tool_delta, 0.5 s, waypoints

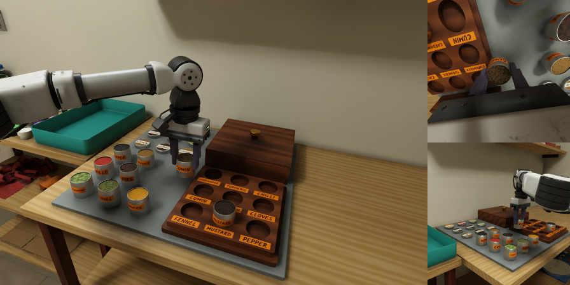R -55 356 546, 1 100 0, -95 0 32, 47. Base. Camera 1302, 2 48 88, 100 -5 0

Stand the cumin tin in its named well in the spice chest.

R536434504500501500483 B500500500
